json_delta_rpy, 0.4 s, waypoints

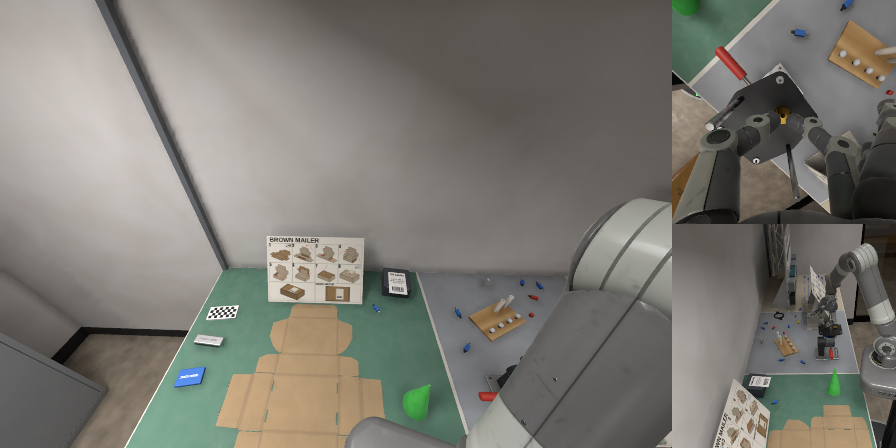R 406 -307 251, 12 9 -99, 89 -46 7, 6, tips 0 -16 175, 30 116 164, 0 13 176, -30 118 163. Base. Camera 22 181 902, 75 22 -62, 28 -96 0

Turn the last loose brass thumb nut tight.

{"arm": {"position": {"x": 0.3, "y": 1.2, "z": 0.7}, "rotation": {"roll": -8.4, "pitch": 4.5, "yaw": 49.7}, "grip": 0.11, "thumb": {"thumb_x": 0.0, "thumb_y": -4.3, "thumb_z": 1.7}, "index": {"index_x": 0.0, "index_y": 9.1, "index_z": -6.5}, "middle": {"middle_x": 0.0, "middle_y": 6.1, "middle_z": 1.6}, "ring": {"ring_x": 0.0, "ring_y": 7.0, "ring_z": -5.9}}, "base": {"forward": -0.1, "left": -0.1, "turn_left": 0.0}}
